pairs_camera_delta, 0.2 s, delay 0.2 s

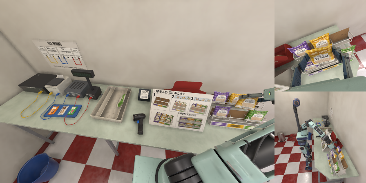R 777 50 629, 14 20 97, 97 18 -18, 90. Base. Camera 727, 0 -72 -70

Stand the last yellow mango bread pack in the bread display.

position x=+18 y=+45 z=+49 rotation rx=+0.8 ry=-3.8 rz=-4.2 grip=-1 | base forward=+0 left=+0 turn_left=+0.0
